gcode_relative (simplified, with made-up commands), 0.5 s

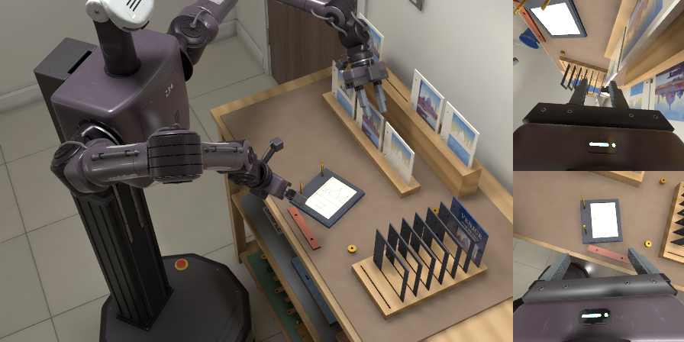R 384 102 153, 25 51 -83, 94 -31 9, 110. L 517 403 209, 49 -52 -70, 58 79 -18, 40. Base. Camera 874 -925 1498, -32 59 -74, 90 42 -6

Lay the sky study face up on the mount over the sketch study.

T2 G91 G1 X22.8 Y16.3 Z-7.7 A6.9 B-5.6 C-3.9 S40.3
